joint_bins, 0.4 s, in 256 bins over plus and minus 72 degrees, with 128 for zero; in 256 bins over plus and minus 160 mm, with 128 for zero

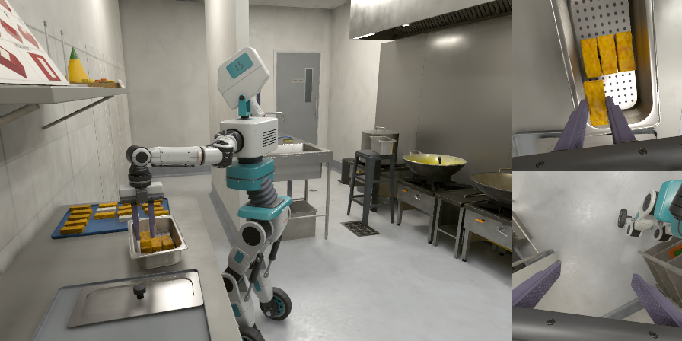R joints 153 -17 89 90 28 105 97, 233 -451 423, 0 0 -100, 0 100 0, 128. L joints 88 121 -81 60 -93 97 -105, 39 787 100, 1 0 -100, -70 -71 0, 32. Torso joints 352. Base. Camera -719 1567 555, 41 -88 -23, -91 -42 -1

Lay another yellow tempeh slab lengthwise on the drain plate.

128 128 128 128 128 128 128 255 128 128 128 126 128 128 127 59 128 128 128 128
